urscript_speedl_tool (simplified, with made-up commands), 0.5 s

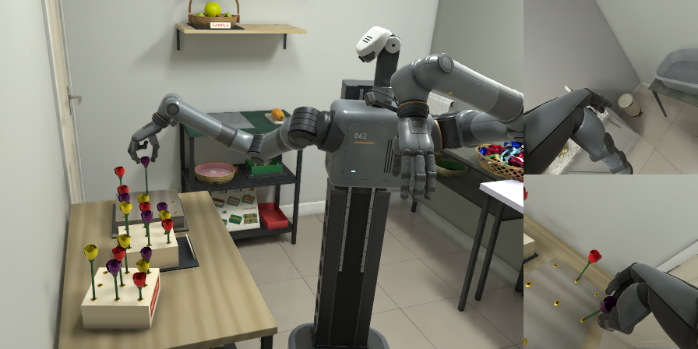R -396 630 1608, -1 100 -1, -96 -1 -26, 36, tips 17 20 124, 26 72 125, 6 72 124, -13 40 67. L 316 398 932, 0 100 0, 1 0 100, 96, tips 17 13 122, 29 -106 123, 6 -107 125, -18 -107 121. Base. Camera 828, 1 39 92, 100 -4 0

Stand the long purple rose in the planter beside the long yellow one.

right: speedl(in_tool([0.000, 0.000, 0.001, 0.00, 0.00, 0.00]), a=5)
right: rq_move(216)
right: set_thumb([0.000, 0.011, -0.002])
right: set_index([0.000, -0.009, -0.001])
right: set_middle([0.000, -0.005, -0.001])
right: set_ring([0.000, 0.000, 0.000])
left: speedl(in_tool([0.000, 0.000, 0.000, 0.00, 0.00, 0.00]), a=5)
left: rq_move(0)
left: set_thumb([0.000, 0.000, 0.000])
left: set_index([0.000, 0.000, 0.000])
left: set_middle([0.000, 0.000, 0.000])
left: set_ring([0.000, 0.000, 0.000])
set_base([0.000, 0.000, 0.000])
